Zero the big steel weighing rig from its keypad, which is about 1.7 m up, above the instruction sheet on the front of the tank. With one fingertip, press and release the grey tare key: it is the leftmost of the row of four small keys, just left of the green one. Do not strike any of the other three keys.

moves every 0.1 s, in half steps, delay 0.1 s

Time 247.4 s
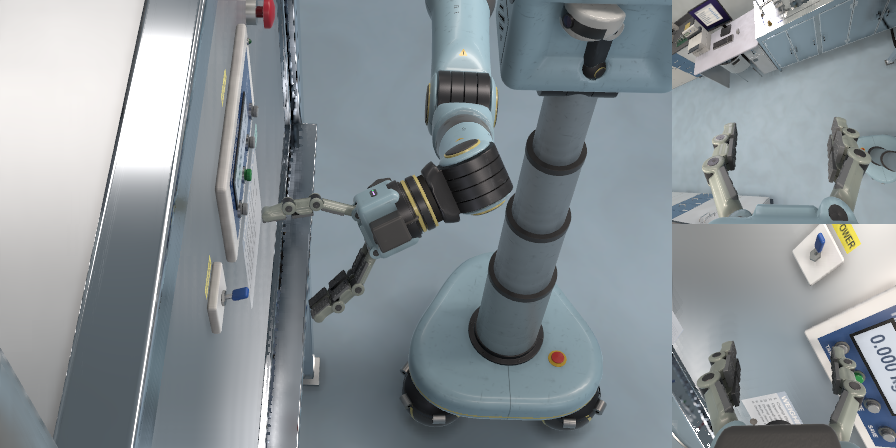C555 R488734403410529469458422546104e544761486 L734725506519573434410539517104e748739594

R571578508510498481500 L500500500
R564592511512498477500
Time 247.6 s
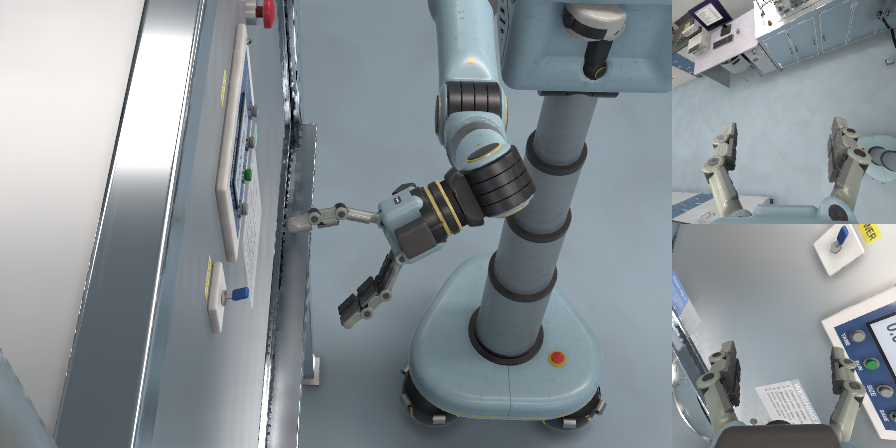C555 R496740403412535468453423544104e548765486 L734725506519573434410539517104e748739594

R556598514510498476500
R550602517510498476500
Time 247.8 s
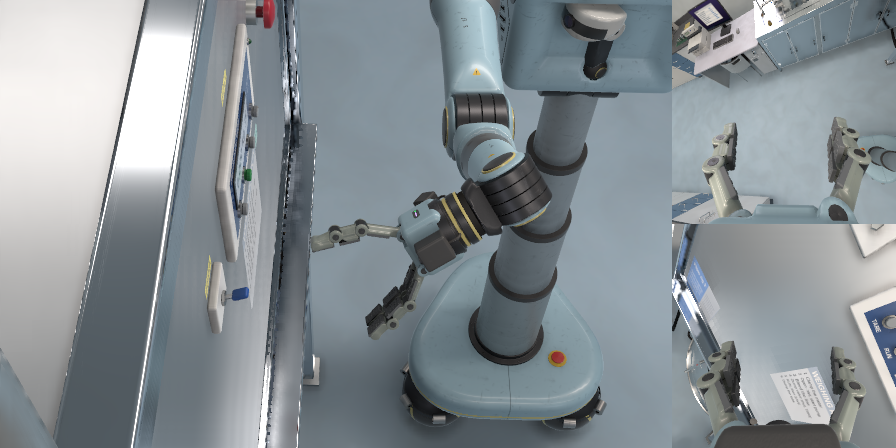C555 R503750404416544469447426540104e551771486 L734725505519573434410539517104e748739595

R545600517510498476500
R536590517509498478500
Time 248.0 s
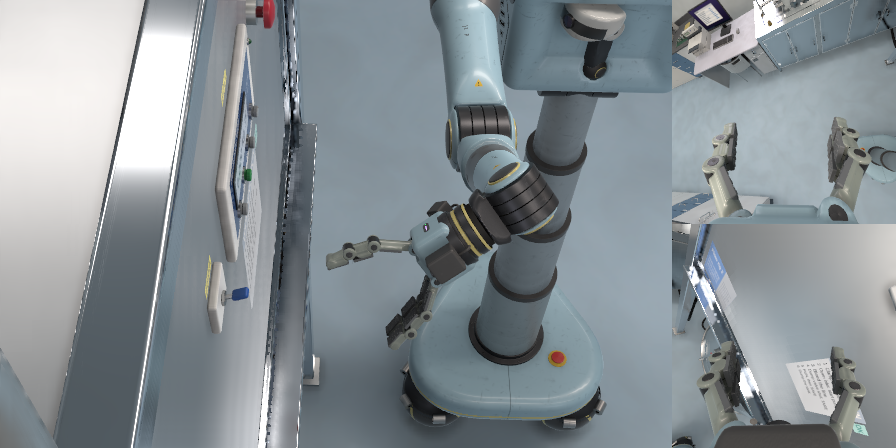C555 R508761406420552470440429537104e553778486 L734725506519573434410539517104e748739595

R528574515509498482500
R519554510507498488500
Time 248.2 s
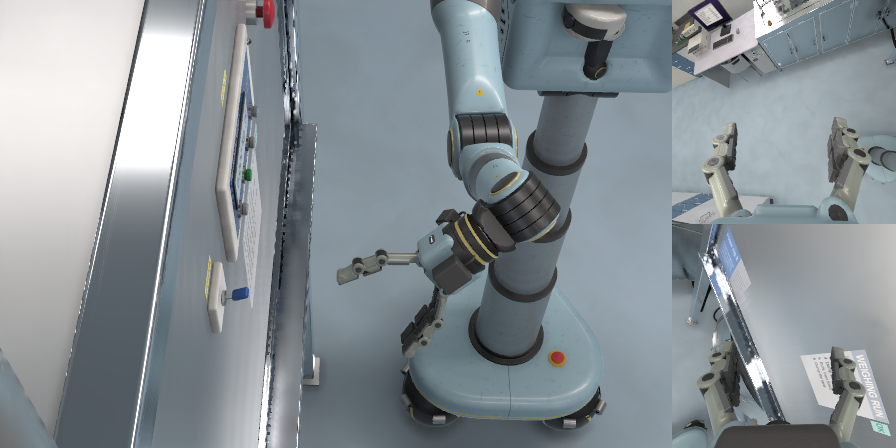C555 R512770408424558471435433535104e554784487 L734725505519573434410539517104e748739595

R512534507505500491500
R504516505503500495500
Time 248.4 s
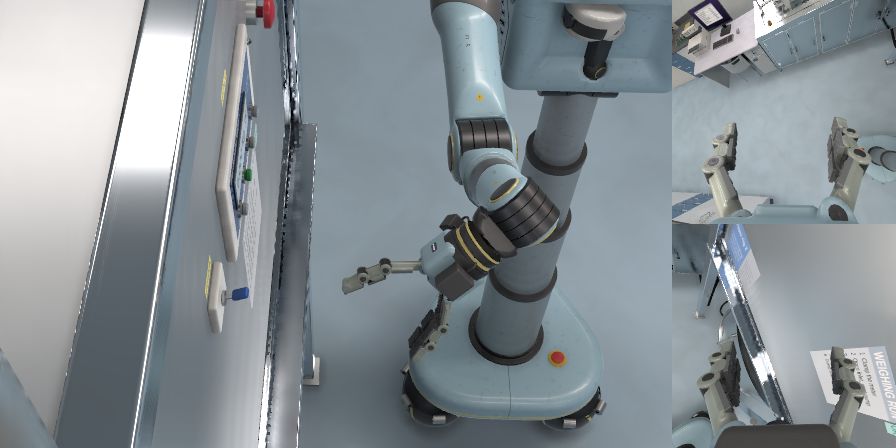C555 R514775408427562471432434533104e554788488 L734725505519573434410539517104e748739595

hold
hold
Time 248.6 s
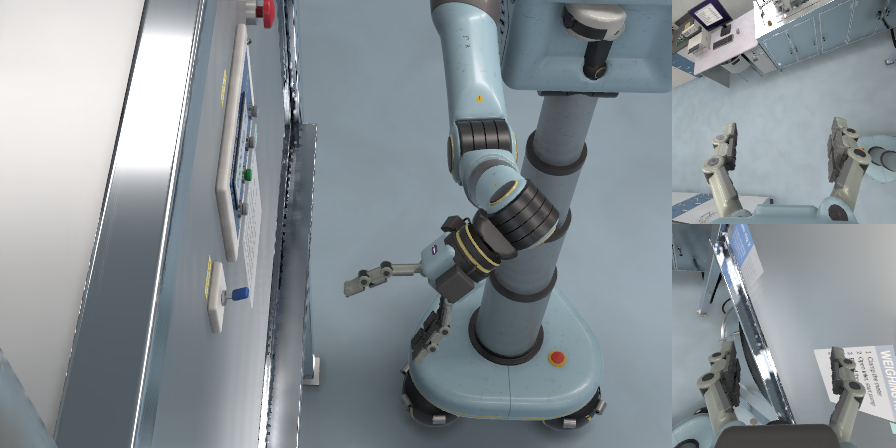C555 R514776409428563472431435532104e554788488 L734725505519573434410539517104e748739595

hold
hold
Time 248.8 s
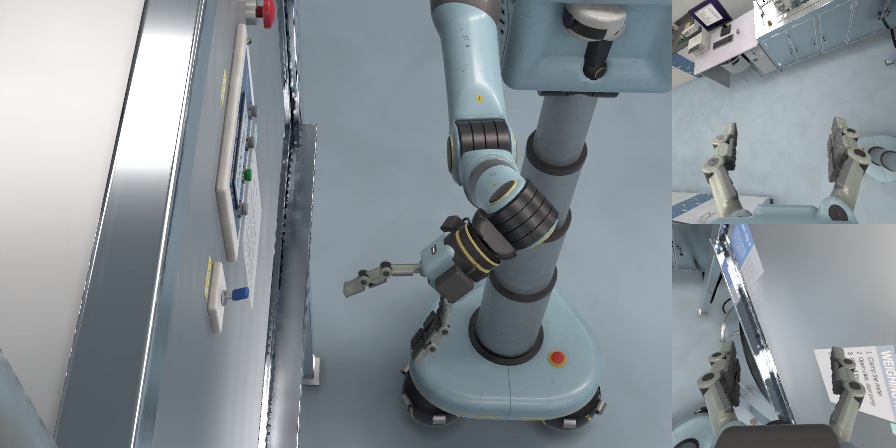C555 R514776409428563472431435532104e554788488 L734725506519573434410539517104e748739595

hold
hold
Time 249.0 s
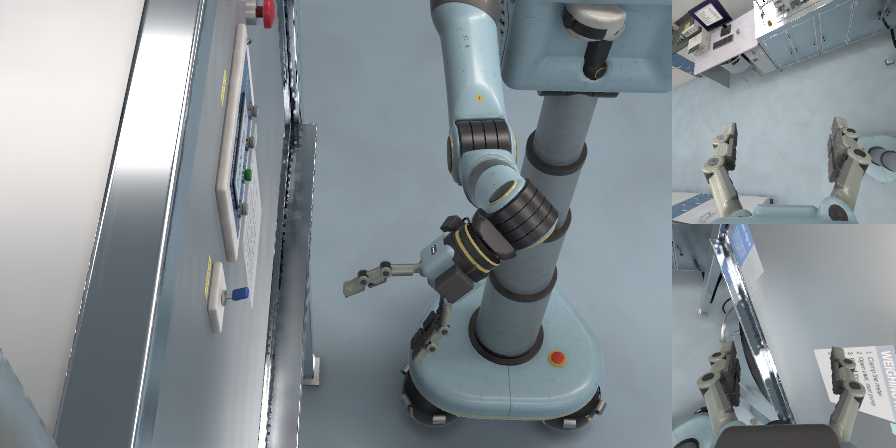C555 R514776409428563472431435532104e554788488 L734725506519573434410539517104e748739595

hold
hold
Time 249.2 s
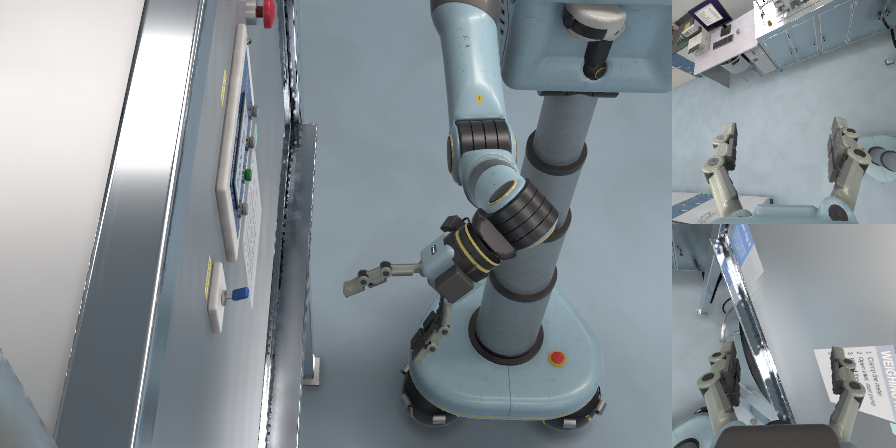C555 R514776409428563472431435532104e554788488 L734725506519573434410539517104e748739595

hold
